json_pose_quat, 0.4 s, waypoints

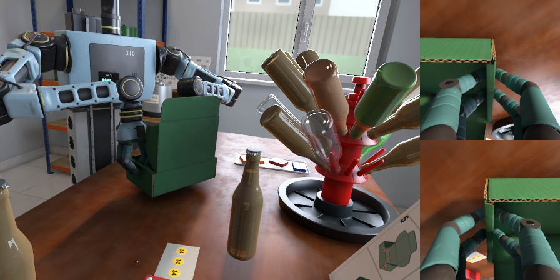R 417 -86 823, 24 0 -97, -2 100 0, 4, tips 19 -11 131, 19 10 131, -19 10 131, -19 -11 131. L 412 133 823, 24 1 -97, -2 100 0, 4, tips 18 10 131, 19 -10 130, -19 -10 131, -19 10 131. Base. Camera 1065 -429 1136, -70 66 -29, 67 74 7
{"right": {"position": [0.417, -0.086, 0.823], "rotation": [0.120, -0.010, 0.993, -0.001], "gripper": 0.004, "thumb": [0.019, -0.011, 0.131], "index": [0.019, 0.010, 0.131], "middle": [-0.019, 0.010, 0.131], "ring": [-0.019, -0.011, 0.131]}, "left": {"position": [0.412, 0.133, 0.823], "rotation": [0.123, -0.009, 0.992, 0.002], "gripper": 0.004, "thumb": [0.018, 0.010, 0.131], "index": [0.019, -0.010, 0.130], "middle": [-0.019, -0.010, 0.131], "ring": [-0.019, 0.010, 0.131]}, "base": [0.000, 0.000, 0.000]}

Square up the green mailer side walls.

{"right": {"position": [0.415, -0.087, 0.823], "rotation": [0.121, -0.011, 0.993, -0.001], "gripper": 0.000, "thumb": [0.019, 0.001, 0.126], "index": [0.019, -0.008, 0.122], "middle": [-0.019, -0.008, 0.122], "ring": [-0.019, 0.008, 0.121]}, "left": {"position": [0.411, 0.131, 0.824], "rotation": [0.121, -0.015, 0.993, 0.004], "gripper": 0.000, "thumb": [0.018, -0.003, 0.125], "index": [0.019, 0.008, 0.121], "middle": [-0.019, 0.008, 0.122], "ring": [-0.019, -0.008, 0.122]}, "base": [0.010, 0.033, -0.071]}
